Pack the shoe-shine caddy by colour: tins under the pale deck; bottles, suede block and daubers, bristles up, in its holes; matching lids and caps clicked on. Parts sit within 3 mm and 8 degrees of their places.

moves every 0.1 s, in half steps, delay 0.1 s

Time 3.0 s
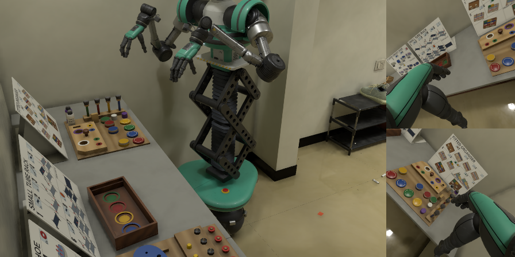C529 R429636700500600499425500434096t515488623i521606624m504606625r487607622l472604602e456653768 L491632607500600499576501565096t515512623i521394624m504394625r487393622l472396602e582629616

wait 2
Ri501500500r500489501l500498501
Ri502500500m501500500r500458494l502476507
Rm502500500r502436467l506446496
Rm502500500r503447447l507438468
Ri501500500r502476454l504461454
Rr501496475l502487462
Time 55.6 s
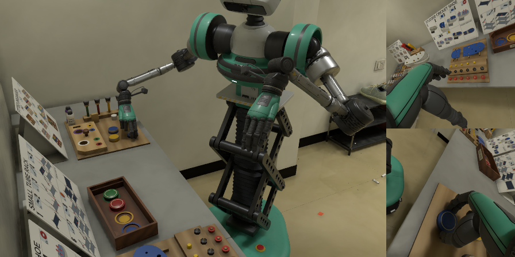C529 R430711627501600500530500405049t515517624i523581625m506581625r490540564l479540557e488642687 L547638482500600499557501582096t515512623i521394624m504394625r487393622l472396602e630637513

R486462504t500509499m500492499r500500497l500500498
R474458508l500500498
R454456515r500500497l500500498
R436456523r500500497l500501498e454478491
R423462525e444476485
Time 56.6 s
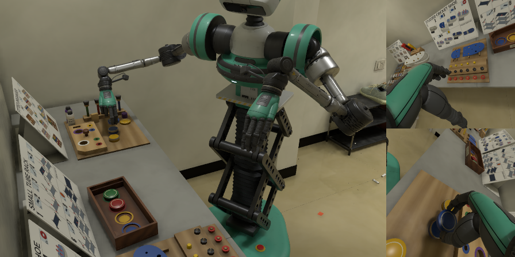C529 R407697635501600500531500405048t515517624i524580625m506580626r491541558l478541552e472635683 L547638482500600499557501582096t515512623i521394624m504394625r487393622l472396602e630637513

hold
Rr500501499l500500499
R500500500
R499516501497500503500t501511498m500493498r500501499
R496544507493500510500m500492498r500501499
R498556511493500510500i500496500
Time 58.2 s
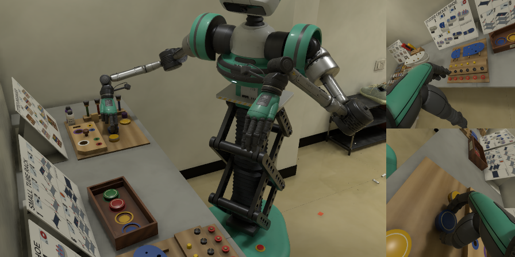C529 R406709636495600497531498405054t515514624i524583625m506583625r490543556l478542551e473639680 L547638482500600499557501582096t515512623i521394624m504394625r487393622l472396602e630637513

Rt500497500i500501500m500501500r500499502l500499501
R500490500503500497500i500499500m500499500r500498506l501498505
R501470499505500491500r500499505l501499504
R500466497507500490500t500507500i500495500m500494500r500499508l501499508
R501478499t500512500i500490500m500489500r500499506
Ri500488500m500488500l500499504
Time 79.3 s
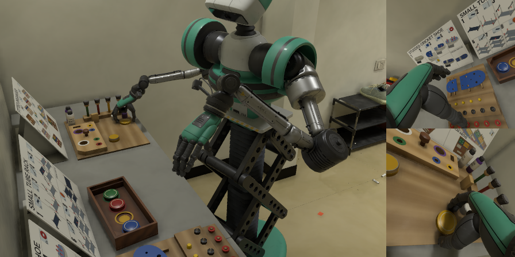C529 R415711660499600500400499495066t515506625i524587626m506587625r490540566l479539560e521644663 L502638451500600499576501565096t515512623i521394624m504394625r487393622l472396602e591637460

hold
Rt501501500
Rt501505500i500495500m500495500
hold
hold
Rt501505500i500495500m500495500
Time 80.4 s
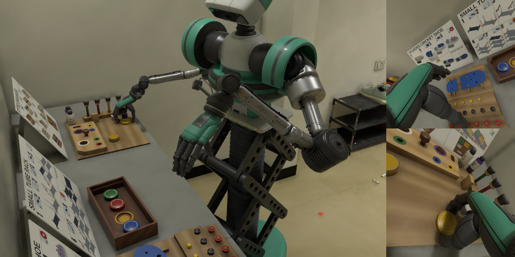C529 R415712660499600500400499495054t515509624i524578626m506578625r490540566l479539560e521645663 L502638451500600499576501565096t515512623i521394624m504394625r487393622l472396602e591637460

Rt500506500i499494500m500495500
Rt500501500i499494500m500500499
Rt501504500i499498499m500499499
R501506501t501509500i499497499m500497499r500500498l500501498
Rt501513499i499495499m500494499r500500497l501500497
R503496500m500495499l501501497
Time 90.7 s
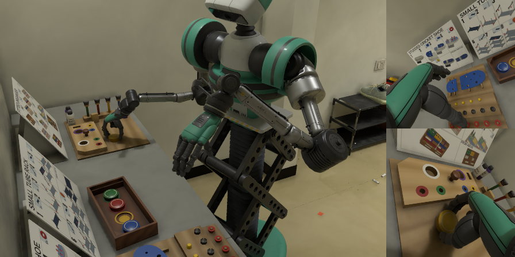C529 R410709615500600500406500534047t515515624i524577625m507578625r490540564l479539557e512666639 L502638451500600499576501565096t515512623i521394624m504394625r487393622l472396602e591637460

R504462487500498500500l501500497
R507462471500496500500r500500497
R513466447500494500500l500500498
R520468421500490500500e489506485
R525468401500488500500r500501497l500501498e485510478
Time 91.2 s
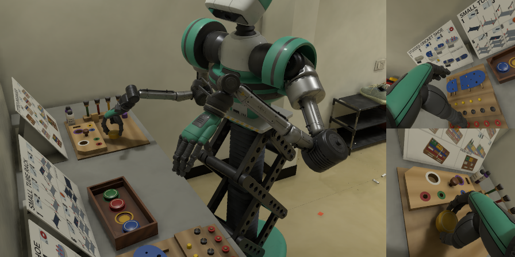C529 R412701610500600500405500531047t515516624i524577626m507578625r491540560l480539554e511666638 L502638451500600499576501565096t515512623i521394624m504394625r487393622l472396602e591637460

R527470392500488500500e480512471
R528476391500488500500e477516463
R528480391500488500500e477514460
R528486391500488500500m499491498r499501499l500501499
R528490388499488499500
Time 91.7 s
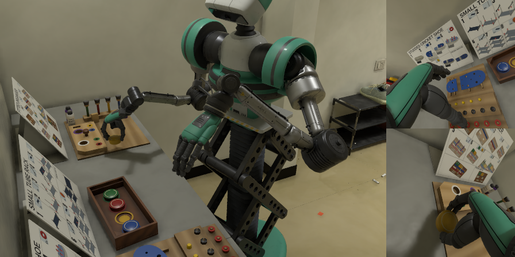C529 R418695584499600501402499522047t515516624i524577626m507578625r491541557l479540552e507669630 L502638451500600499576501565096t515512623i521394624m504394625r487393622l472396602e591637460

R531494388500486497500
R528496388500486500500e468508452
R528496388500486500500r500501499l500501500e455502460
R527498390499488499500e458500454
R528498388499488499500e458498448
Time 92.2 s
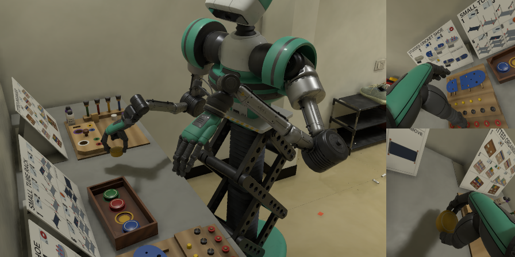C529 R426693556499600501401499511047t515516624i524577626m506578625r490542556l479541551e499672618 L502638451500600499576501565096t515512623i521394624m504394625r487393622l472396602e591637460

R528498388499488499500e458496446
R530500389500488500500e453490444
R528500388500486500500e453486442
R528502388499486499500e446480441
R527502390499488499500e439472439
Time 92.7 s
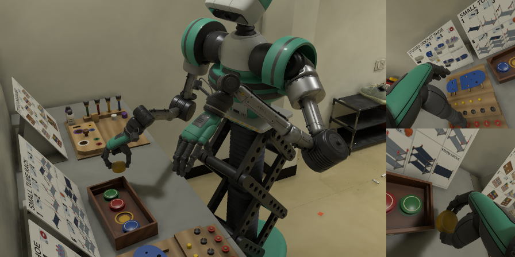C529 R433693527499600501400499500047t515516624i524577626m506578625r490543556l478542551e488670604 L502638451500600499576501565096t515512623i521394624m504394625r488393622l472396602e591637460

R527504390497488500500e441466437
R527504390497488500500e464468427
R528506391499488499500
R530506389499488499500
R527508398499488499500
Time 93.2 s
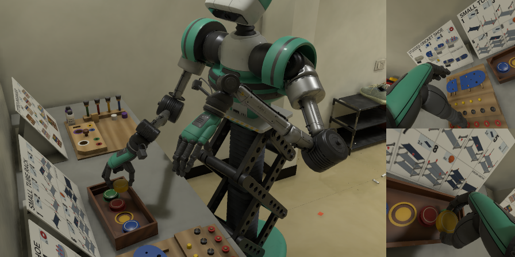C529 R440694500499600501401499489047t515516624i524577626m506578625r490543556l478542551e478662586 L502638451500600499576501565096t515512623i521394624m504394625r487393622l472396602e591637460

R522508412499490499500e508472434
R514508443497492500500e498476458
R506504473497496500500
hold
hold
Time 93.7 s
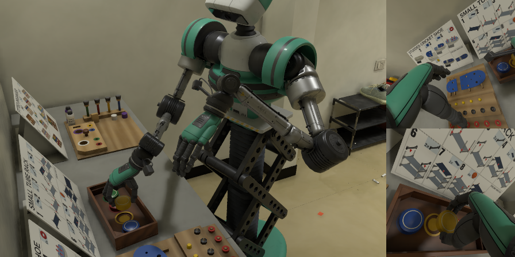C529 R445696481499600501402499482047t515516624i524577626m506578625r490543556l478542551e479656571 L502638451500600499576501565096t515512623i521394624m504394625r487393622l472396602e591637460

hold
R503516494
R504534487e498494493
R502544489e491492495
R498540496e493496499
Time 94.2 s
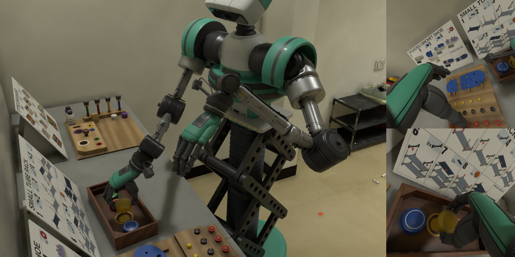C529 R445699480500600500402500482047t515516624i524577626m506578625r490543556l478542551e479656570 L502638451500600499576501565096t515512623i521394624m504394625r487393622l472396602e591637460

R499532501e499500501
R501522501
R499514501
R496512504
R493510505
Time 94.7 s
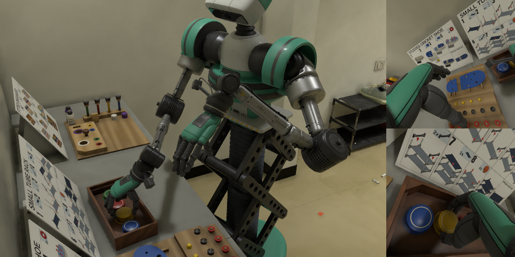C529 R445707479500600500402500482047t515516624i524577626m506578625r490543556l478542551e478655570 L502638451500600499576501565096t515512623i521394624m504394625r487393622l472396602e591637460

R496508504
R499508501
R501510501
hold
hold
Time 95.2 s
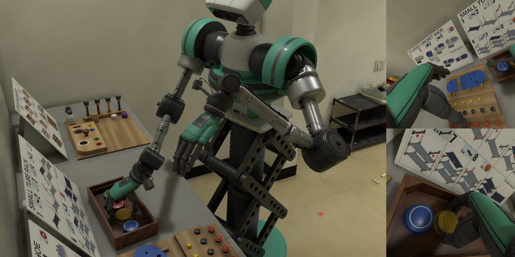C529 R445708480499600500402499482047t516515624i524577626m506577625r490543556l478542551e479656570 L502638451500600499576501565096t515512623i521394624m504394625r487393622l472396602e591637460

hold
R500500500500500500500
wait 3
R500500500
hold
hold
Rt500518497i499491498m501492499
Rt500517498m501493499
Rt500508499i500496499m500496499
Rt501500500i500500501m499500500
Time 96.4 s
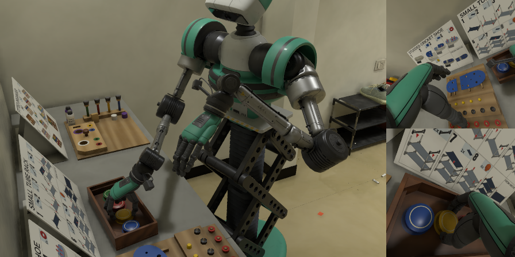C529 R445708480499600500402499482047t515515624i524577625m506578625r490543556l478542551e479656570 L502638451500600499576501565096t515512623i521394624m504394625r487393622l472396602e591637460

Rt501499500i500501501m499501500
Rt501499500i500502500m500502500
Rt500498500i500502500m500502500
Rt500497500i500503500m500503500
Rt500496500i500504500m500503500
Rt500498500i500504500r500499502l500499502
Rr500499504l501498503
Rr500497505l501498505
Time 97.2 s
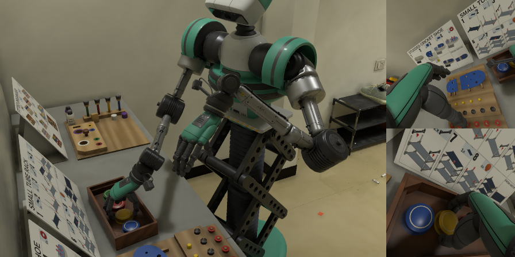C529 R445709480499600500402499482058t515510624i524582626m506582625r490542556l478542551e479656570 L502638451500600499576501565096t515512623i521394624m504394625r487393622l472396602e591637460

R500482500r500499506l500499503
R501458501t500502500m501499500r500499505l500499506
R499444504t500506500i500496499m501495500r500500505
R495450509500498500500
R480460525500490500500t500505500i500495500m500495500
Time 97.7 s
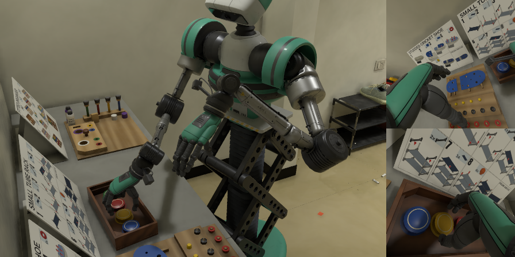C529 R445702480499600500402499482056t515512624i524583626m506581625r490540564l478539559e478656571 L502638451500600499576501565096t515512623i521394624m504394625r487393622l472396602e591637460

R461470546501482499500t500504500i500495500m500496500
R441480571501474499500t500502500i500498500m500498500l500500499
R431484589501468499500t500508499i500496500m500496499r500501498l500500498e447508606
R427488599499464499500t500501500i500499500m500499500r500501500l501500500e447500619
R427490602499464499500t500507499i500496500m500496499r500500499l501500499e454490620
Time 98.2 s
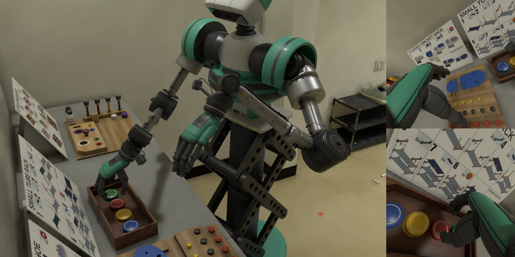C529 R434695493500600500406500465043t515518624i524577625m507575625r490540566l478539559e469658587 L502638451500600500576501565096t515512623i521394624m504394625r487393622l472396602e591637460

R430492601499464499500t500497500i500499500m500501500r500500501l500500501e464482618
R432492603501464499500i500500501e466472615
R435494605501464499500t500496501i500501500r500500501l500500501e472462612
R436494607500464500500e476454610
R438492608499464499500
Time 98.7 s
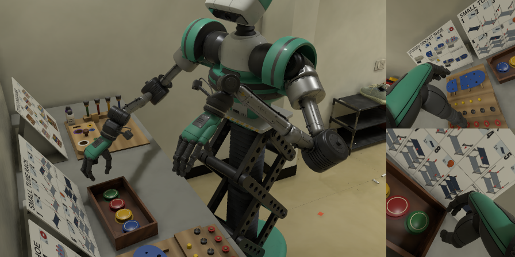C529 R417693518500600500422500438041t515519624i524575626m507575625r490541566l478539560e459652616 L502638451500600500576501565096t515512623i521394624m504394625r487393622l472396602e591637460

R442494609499464499500
R443492611500464500500
R445496612501464499500
R446496613501464499500
R449496613500464497500
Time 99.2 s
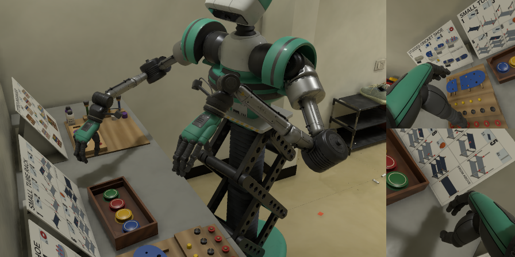C529 R402692545500600500445500416042t515518625i524575625m507575625r490540566l479539560e456637640 L502638451500600500576501565096t515512623i521394624m504394625r487393622l472396602e591637460

R454496614500464500500
R456498614500464500500
R461500615500462500500
R464500615500462497500
R467500618501462499500
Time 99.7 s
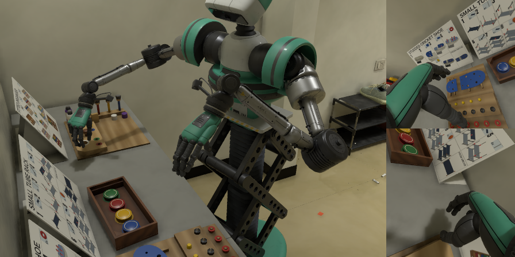C529 R391692574500600500474500403042t515518625i524575625m507575625r490540566l479539560e457626650 L502638451500600499576501565096t515512623i521394624m504394625r487393622l472396602e591637460

R469502618501464499500
R471504619501464499500
R474506619501464499500
R480510606501466499500
R487512583501474499500
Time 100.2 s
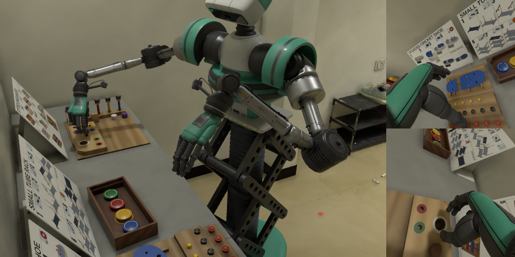C529 R382693604500600499505499400042t515518625i524575625m507575625r490540566l479539560e455627648 L502638451500600499576501565096t515512623i521394624m504394625r487393622l472396602e591637460

R496512550503482497500
hold
R501502501
hold
R500500500501500501500
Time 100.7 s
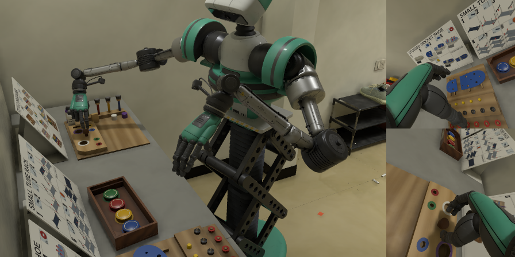C529 R380695615501600500518500402042t515518625i524575625m507575625r490540566l479539560e451628641 L502638451500600499576501565096t515512623i521394624m504394625r487393622l472396602e591637460

R500500500
hold
R499500499500504500500
R497502494500514500500
R495506493500524500500
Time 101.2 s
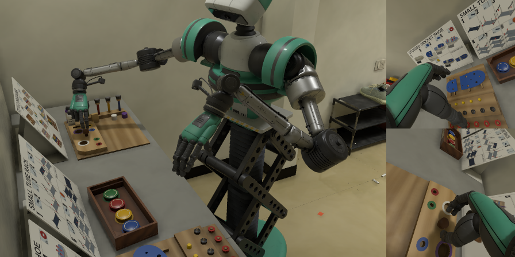C529 R380695615500600500518500402042t515518625i524575625m507575625r490540566l479539560e452628642 L502638451500600499576501565096t515512623i521394624m504394625r487393622l472396602e591637460

R497522494499518501500
R500536497499508501500
R501536499
R499522499
hold
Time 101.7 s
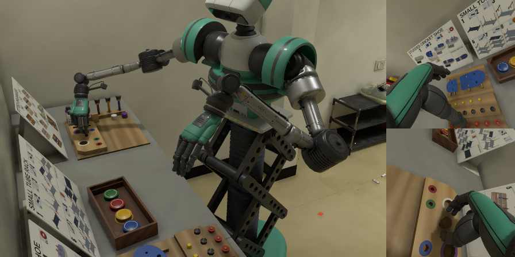C529 R379700614500600500506500400042t515518625i524575625m507575625r490540566l479539560e453630642 L502638451500600499576501565096t515512623i521394624m504394625r487393622l472396602e591637460

hold
R500500503t500502500
Rt500506500i500495500m500496501
R500500500t500506500
Rt500505500i500495500m500495500
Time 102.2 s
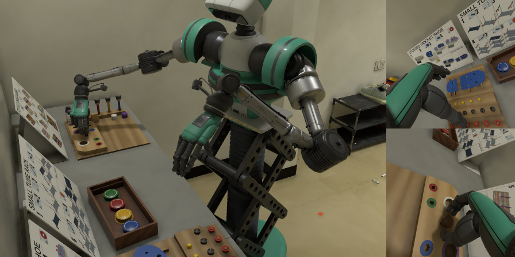C529 R379702614500600500506500400039t515520625i524574625m507574625r490540566l479539560e453631641 L502638451500600499576501565096t515512623i521394624m504394625r487393622l472396602e591637460

Rt500505500i500495500m500494500
Rt500505500i500495500m500494500
Ri500495500m500495500
Rt499500500i500495500m500494500
Ri500495500m500499500
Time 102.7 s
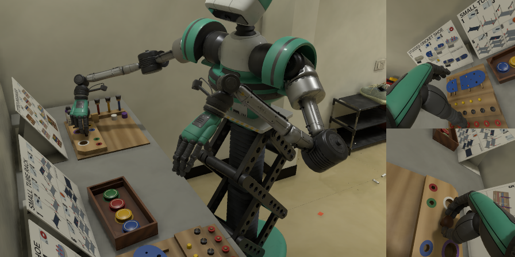C529 R379702614500600500506500400024t515527625i524566625m507566626r490540566l479539560e453631641 L502638451500600499576501565096t515512623i521394624m504394625r487393622l472396602e591637460

Rt500502499i500499500m500499499
Rt501513497i499497499m499495498r500500499l500500499
Rt502522493i498493497m499491496r500500497l501500497
Rt502520494
R500486500i499492497m500491496r500500497
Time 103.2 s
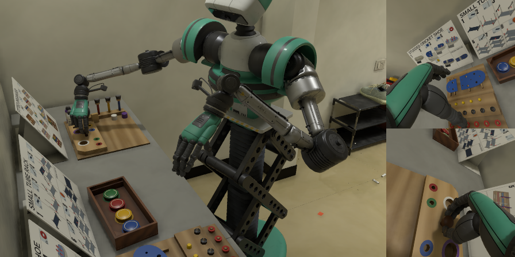C529 R379702614500600500506500400020t515529624i523564625m506564625r490540564l479539558e453631641 L502638451500600499576501565096t515512623i521394624m504394625r488393622l472396602e591637460

R500468500t502519494i499491497m500490496r500500497l501500497
R500462500t502521493i499490497m500489496
R501474499t502524492i498488496m499488495r500500497
Rt502525491m499487495r500500497l500500498
Rl500500498
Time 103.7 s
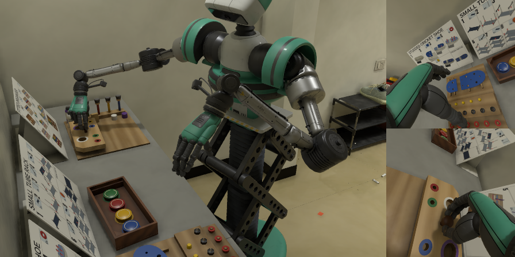C529 R379697614500600500506500400020t516529624i524563625m506564625r491540560l480539554e454629644 L502638451500600499576501565096t515512623i521394624m504394625r487393622l472396602e591637460

Rr500501497
R501494493l500501499
R506480473
R510466447e504486517
R516452420500498500500t501524491r499501499l500501499e504482517
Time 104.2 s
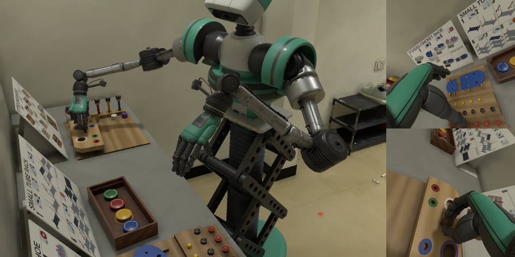C529 R379695611500600500506500400019t516530624i524563625m505564625r491541557l479540552e454628645 L501638451500600499576501565096t515512623i521394624m504394625r487393622l472396602e591637460

R522448401e501484511
R526454394500496500500e497490503
R527462395r500501499l500501499
R528474391497498500500
R534482385497498500500
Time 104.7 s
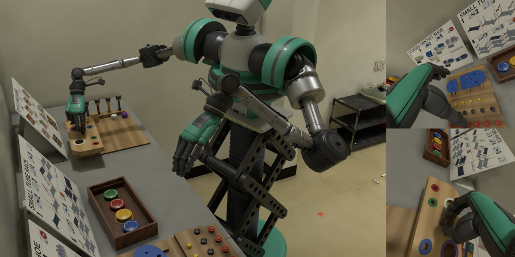C529 R385685587500600501509501400019t516530624i524563625m505564625r490542556l478541551e454625647 L502638451500600499576501565096t515512623i521394624m504394625r487393622l472396602e591637460

R538488383
R538488383499498501500
R542490385500496500500
R544490386
R545490387
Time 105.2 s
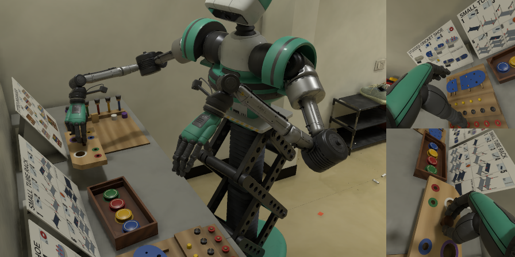C529 R395682558500600501511501401019t516530624i524563625m505564625r490542556l478542551e452631638 L502638451500600499576501565096t515512623i521394624m504394625r487393622l472396602e591637460

R547490389497498500500t500524492
R551490387497496500500
R554492390499496501500
R555492391
R557492392499498501500
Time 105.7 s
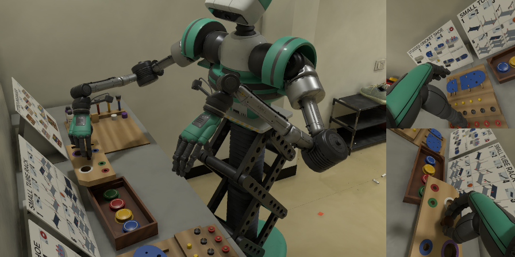C529 R407681530499600500513501401019t515530624i524563625m505564626r490542556l478542551e449637624 L502638451500600499576501565096t515512623i521394624m504394625r487393622l472396602e591637460

R560492392e495510431
R562494395500496500500
R564494396
R565496397
R568496397499498501500
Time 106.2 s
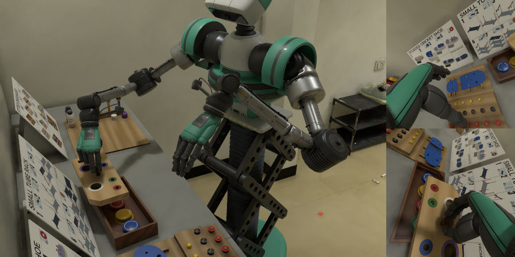C529 R423680504499600501515501401019t514530624i524563625m505564626r490542556l478542551e449640605 L502638451500600499576501565096t515512623i521394624m504394625r487393622l472396602e591637460

R570496399499496501500
R573496401
R570498407499498501500
R562500422499498501500
R548502441
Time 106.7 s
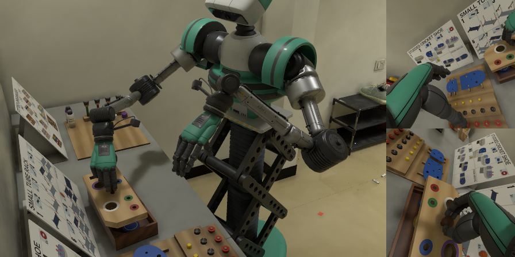C529 R440680479499600501518501402019t514530624i524563625m505564626r490542556l478542551e453641585 L502638451500600499576501565096t515512623i521394624m504394625r487393622l472396602e591637460

R527500467
hold
hold
hold
hold
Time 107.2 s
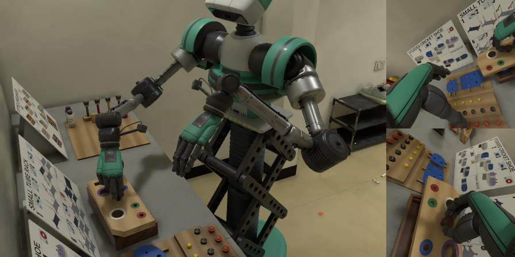C529 R445680473498600500518500402019t514530624i524563625m505564626r490542556l478542551e456641578 L502638451500600499576501565096t515512623i521394624m504394625r487393622l472396602e591637460

hold
R496502529494498503500
R492508557490498508500
R486514576488500511500
R488514570488500511500i498488496m501486494
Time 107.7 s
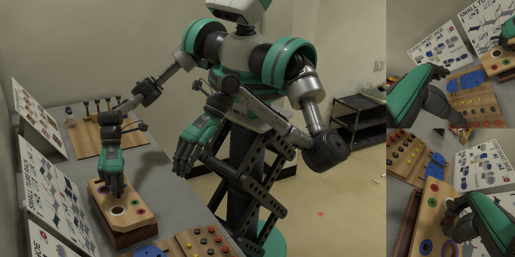C529 R444681480495600496519497402019t514530624i524563625m505564626r490542556l478542551e455643585 L502638451500600500576501565096t515512623i521394624m504394625r487393622l472396602e591637460

R493516547
R498520517
R501524501
R501524499
R499514504
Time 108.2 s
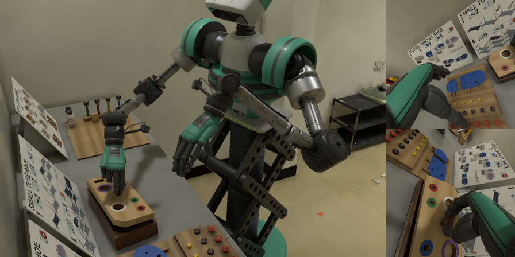C529 R442687487492599491519493402019t514529624i524563625m507564626r490542556l478542551e455647597 L502638451500600500576501565096t515512623i521394624m504394625r487393622l472396602e591637460

R496504507
R497502506503500503500
R503504500504500504500
R507504498506500503500
R507500501
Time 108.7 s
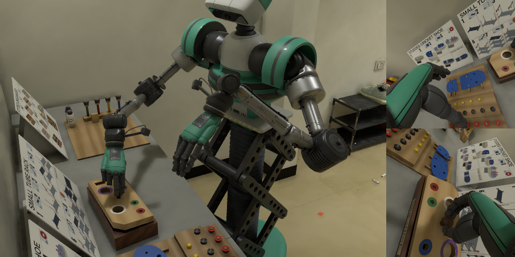C529 R442689488490599493519495402019t515529624i524563625m507564626r490542556l478542551e455648597 L502638451500600499576501565096t515512623i521394624m504394625r487393622l472396602e591637460

R510496504
R510498504e496496507
R504502501501500496500
R497508497507500490500
R493512496509500487500
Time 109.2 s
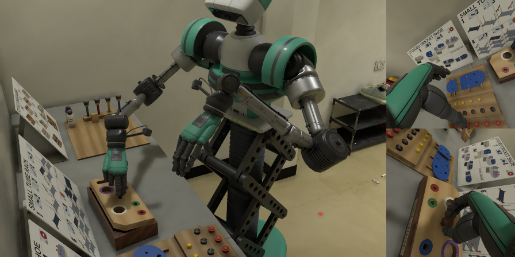C529 R443690488492600495518496402019t515529624i524563625m507564626r490542556l478542551e455647597 L502638451500600499576501565096t515512623i521394624m504394625r487393622l472396602e591637460

R494512495508500488500
R494514497505500491500
R499512499
R500508500
Rt502525491
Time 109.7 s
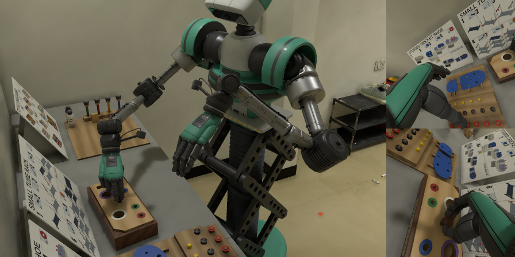C529 R442693487499600500518500402019t515529624i524563625m507564625r490542556l478542551e455647592 L502638451500600499576501565096t515512623i521394624m504394625r487393622l472396602e591637460

hold
hold
R500498500
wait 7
Rt501518495i499492498m499490496
Rt500505499i500498500m500497499
Rt500499500i500501500m500501500
Rt500499500i500501500m500501500
Rt500499500i499502500m500502500
Rt500498500i500503500m500502500
Rt500494500i500507500m500507500r500499502l500499501
Rt500491499i500509500m500509499r500499504l500499503
